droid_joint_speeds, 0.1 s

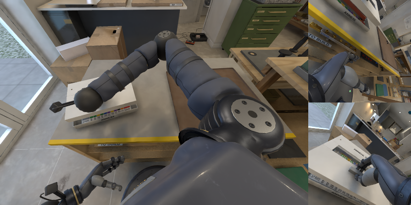R joints 91 27 -102 117 38 -100 114, 534 -95 122, 24 -9 -97, 89 -37 25, 9, tips 15 36 124, 24 60 125, 6 59 126, -10 43 56, -22 41 51. L joints -20 19 -13 127 75 -76 34, 236 9 23, -60 -78 -18, -76 49 42, 96, tips 15 12 123, 21 -106 124, 4 -106 125, -13 -107 122, -28 -104 102. Torso joints 583. Base. Head -43 53. Camera 105 -51 546, 44 -41 -80, -68 -73 0

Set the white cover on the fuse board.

[0.00, 0.00, 0.00, 0.00, 0.00, 0.00, 0.00, 1.00, 0.000, 0.000, 0.000, 0.000, 0.000, 0.000, 0.000, 0.000, 0.000, 0.000, 0.000, 0.000, 0.000, 0.000, 0.000, 0.00, 0.00, 0.00, 0.00, 0.00, 0.00, 0.00, 0.00, 0.000, 0.000, 0.000, 0.000, 0.000, 0.000, 0.000, 0.000, 0.000, 0.000, 0.000, 0.000, 0.000, 0.000, 0.000, 0.000, 0.000, 0.000, 0.00, 0.00, 0.00]
